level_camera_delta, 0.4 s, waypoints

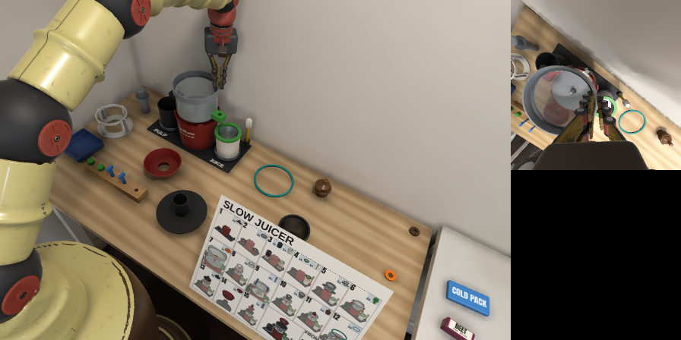R -59 653 876, -3 100 1, 99 3 16, 6. Base. Camera 904, 7 78 63, 100 -9 0

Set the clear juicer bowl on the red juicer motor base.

R499504499500500501494 B500500500
